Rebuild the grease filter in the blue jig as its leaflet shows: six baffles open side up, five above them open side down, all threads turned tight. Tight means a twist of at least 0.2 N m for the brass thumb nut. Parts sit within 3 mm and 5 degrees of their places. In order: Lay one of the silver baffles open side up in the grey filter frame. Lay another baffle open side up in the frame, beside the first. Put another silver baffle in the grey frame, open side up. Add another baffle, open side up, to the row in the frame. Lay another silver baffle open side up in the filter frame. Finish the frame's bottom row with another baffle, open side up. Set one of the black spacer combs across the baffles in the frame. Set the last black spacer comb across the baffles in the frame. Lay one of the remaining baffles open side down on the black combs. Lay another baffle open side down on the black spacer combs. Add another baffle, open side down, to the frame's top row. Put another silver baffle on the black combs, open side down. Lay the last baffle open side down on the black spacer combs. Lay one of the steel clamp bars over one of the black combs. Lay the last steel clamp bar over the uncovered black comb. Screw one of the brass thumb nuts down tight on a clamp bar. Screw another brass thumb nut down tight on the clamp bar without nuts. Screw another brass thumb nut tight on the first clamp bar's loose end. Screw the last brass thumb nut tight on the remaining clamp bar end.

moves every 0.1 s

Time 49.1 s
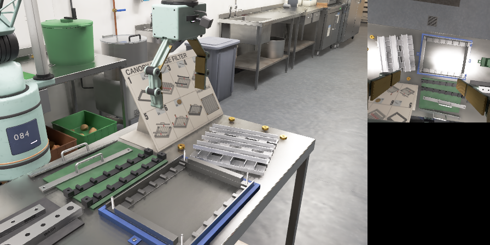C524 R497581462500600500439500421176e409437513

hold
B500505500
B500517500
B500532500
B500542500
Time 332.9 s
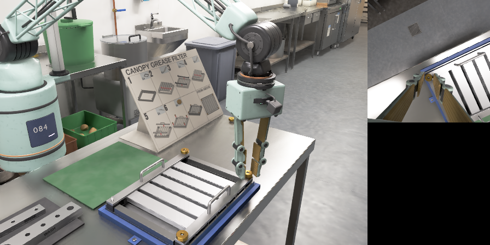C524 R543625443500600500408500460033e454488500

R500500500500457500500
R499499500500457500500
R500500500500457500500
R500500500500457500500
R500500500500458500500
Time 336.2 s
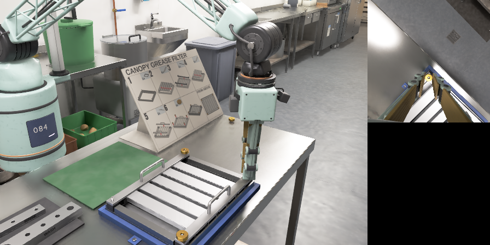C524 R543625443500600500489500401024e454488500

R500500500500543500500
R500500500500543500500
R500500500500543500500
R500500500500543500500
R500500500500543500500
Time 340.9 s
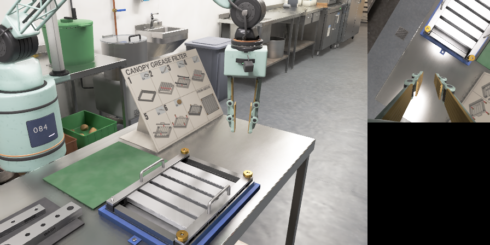C524 R546613493501600498401501514040e453464531

R503500564502458501500
R502500564502458502500
R503500564501458501500
R503500564501458501500
R502500564501458501500
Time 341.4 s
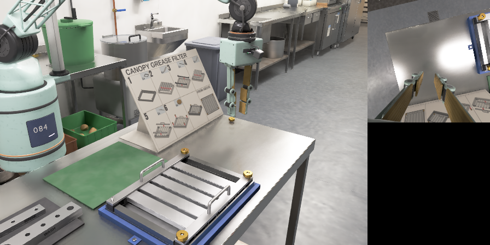C524 R547613526501600498419500441040e454459550

R503500563502458501500
R503501563502458501500
R503509559502460501500
R503519553501464500500
R502530535501476500500
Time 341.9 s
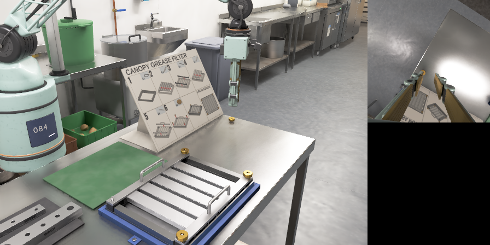C524 R549617558500600499480499402040e457459567

R501534517502488500500
R500530503
R500520500
R500509500
R500503499
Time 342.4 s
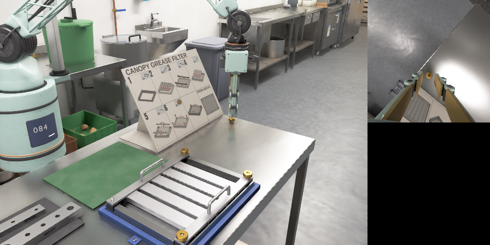C524 R549629562500600500491500400040e462465569

hold
hold
hold
hold
hold
R500501500
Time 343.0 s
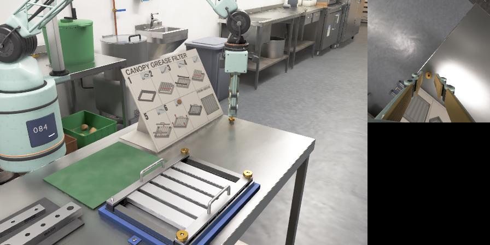C524 R549629562500600500490500400040e462465568

hold
R501501500
hold
R500500500
hold
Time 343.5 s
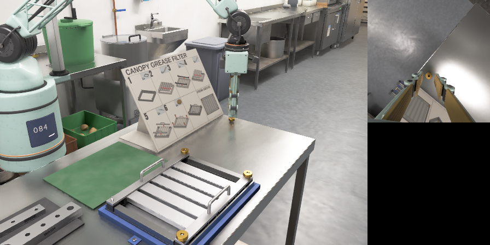C524 R549629562500600500490500400040e462465568

R500504500
R500513500
R500517500
R499515500
R499509500
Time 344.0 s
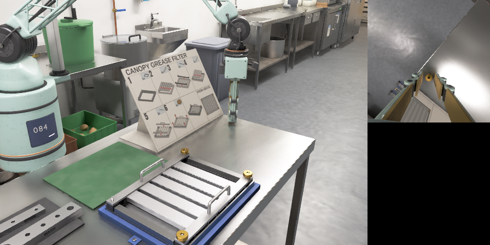C524 R549635562500600500490500400040e464468568

hold
hold
hold
hold
R500500500500500500476
hold
